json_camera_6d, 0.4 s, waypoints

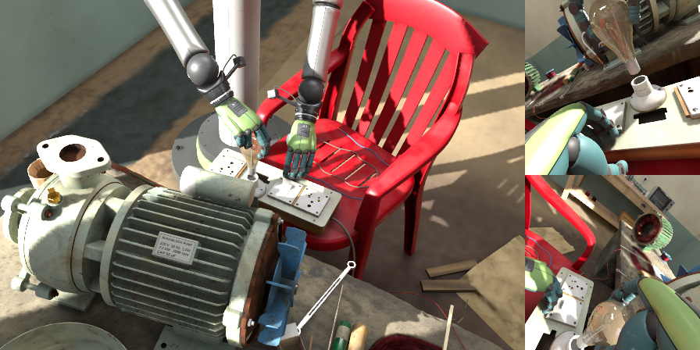R -25 -67 1310, 12 74 66, 76 36 -54, 54, tips 15 11 124, 24 81 126, 6 80 125, -10 43 56, -22 42 51. L 69 -16 1467, -21 82 52, 7 -52 85, 34, tips 15 -22 124, 21 -71 125, 4 -72 125, -12 -73 122, -28 -74 109. Camera 1563, 2 -68 -73
{"right": {"position": [-0.025, -0.067, 1.310], "rotation": [0.641, -0.563, 0.521, 0.759, 0.363, -0.541], "gripper": 0.054, "thumb": [0.015, 0.011, 0.124], "index": [0.024, 0.081, 0.126], "middle": [0.006, 0.080, 0.125], "ring": [-0.010, 0.043, 0.056], "little": [-0.022, 0.042, 0.051]}, "left": {"position": [0.069, -0.016, 1.467], "rotation": [-0.974, -0.218, -0.055, 0.069, -0.522, 0.850], "gripper": 0.034, "thumb": [0.015, -0.022, 0.124], "index": [0.021, -0.071, 0.125], "middle": [0.004, -0.072, 0.125], "ring": [-0.012, -0.073, 0.122], "little": [-0.028, -0.074, 0.109]}}

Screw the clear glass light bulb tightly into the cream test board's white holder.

{"right": {"position": [-0.026, -0.052, 1.326], "rotation": [0.640, -0.569, 0.516, 0.758, 0.361, -0.543], "gripper": 0.039, "thumb": [0.016, 0.023, 0.124], "index": [0.023, 0.074, 0.125], "middle": [0.006, 0.073, 0.124], "ring": [-0.010, 0.043, 0.056], "little": [-0.022, 0.042, 0.051]}, "left": {"position": [0.068, -0.016, 1.475], "rotation": [-0.974, -0.219, -0.059, 0.070, -0.540, 0.839], "gripper": 0.034, "thumb": [0.015, -0.022, 0.124], "index": [0.021, -0.074, 0.126], "middle": [0.004, -0.068, 0.125], "ring": [-0.012, -0.073, 0.122], "little": [-0.027, -0.075, 0.109]}}
